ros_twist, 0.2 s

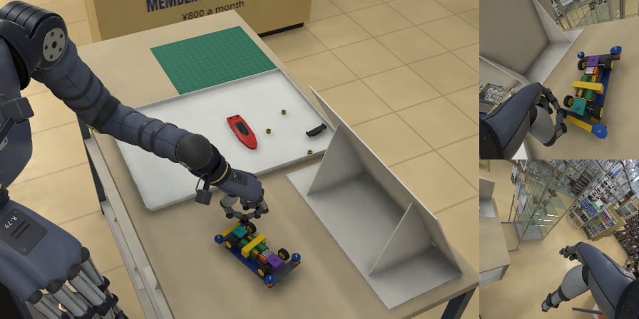R 473 -189 468, 0 0 -100, 100 0 0, 96, tips 15 -12 123, 21 106 124, 4 106 125, -13 107 122, -28 104 102. L 457 322 32, 0 0 -100, -89 -46 0, 1, tips 18 -34 106, 18 -57 107, 7 -43 71, -10 -41 63, -21 -39 57. Base. Camera 789 -417 1010, -30 65 -70, 91 42 0

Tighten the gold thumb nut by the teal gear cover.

right_twist: {linear: {x: 0.000, y: 0.000, z: 0.000}, angular: {x: 0.00, y: 0.00, z: 0.00}}
right_gripper: {position: 0.096}
right_thumb: {thumb_x: 0.000, thumb_y: 0.000, thumb_z: 0.000}
right_index: {index_x: 0.000, index_y: 0.000, index_z: 0.000}
right_middle: {middle_x: 0.000, middle_y: 0.000, middle_z: 0.000}
right_ring: {ring_x: 0.000, ring_y: 0.000, ring_z: 0.000}
right_little: {little_x: 0.000, little_y: 0.000, little_z: 0.000}
left_twist: {linear: {x: 0.001, y: 0.002, z: -0.003}, angular: {x: 0.00, y: 0.00, z: -0.04}}
left_gripper: {position: 0.000}
left_thumb: {thumb_x: 0.000, thumb_y: 0.000, thumb_z: 0.000}
left_index: {index_x: 0.000, index_y: 0.000, index_z: 0.000}
left_middle: {middle_x: 0.000, middle_y: 0.000, middle_z: -0.012}
left_ring: {ring_x: 0.000, ring_y: 0.000, ring_z: -0.012}
left_little: {little_x: 0.000, little_y: -0.005, little_z: -0.006}
cmd_vel: {linear: {x: 0.000, y: 0.000}, angular: {z: 0.00}}
